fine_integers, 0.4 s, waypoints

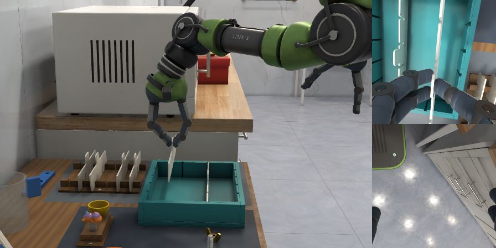R 195 -212 191, 34 3 -94, 94 8 34, 126, tips 0 -75 146, 12 74 147, -12 74 147. L 355 247 142, -11 -3 -99, 79 60 -10, 0, tips 0 6 144, 12 -8 146, -12 -8 146. Base. Camera -377 1083 470, 62 -74 -25, -77 -64 1
19451,-21175,19137,19528,21250,3738,12610,0,-7486,14559,1152,7368,14672,-1152,7368,14672,35474,24721,14218,-13587,-27384,1115,0,0,630,14424,1151,-795,14583,-1152,-775,14584,0,0,0

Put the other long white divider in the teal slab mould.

19468,-21170,19136,19534,21254,3731,12610,0,-7483,14560,1151,7361,14675,-1152,7361,14675,33525,24367,12184,-13566,-27345,1231,47,0,-1156,13386,1152,708,13866,-1152,669,13868,11,-19,-1
